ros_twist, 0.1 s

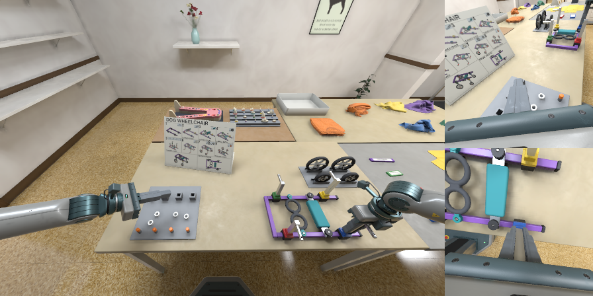R 348 -513 64, 0 0 -100, 1 -100 0, 16. L 464 234 140, 48 -72 -50, -83 -55 0, 0. Base. Head 0 43. Camera 134 1 710, 73 0 -68, 0 -100 0

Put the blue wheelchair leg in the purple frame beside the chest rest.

right_twist: {linear: {x: 0.001, y: -0.006, z: 0.016}, angular: {x: 0.00, y: 0.00, z: 0.00}}
right_gripper: {position: 0.000}
left_twist: {linear: {x: 0.002, y: -0.005, z: 0.001}, angular: {x: 0.00, y: 0.00, z: 0.00}}
left_gripper: {position: 0.000}
cmd_vel: {linear: {x: 0.000, y: 0.000}, angular: {z: 0.00}}
head: {pan: 0.00, tilt: 0.00}
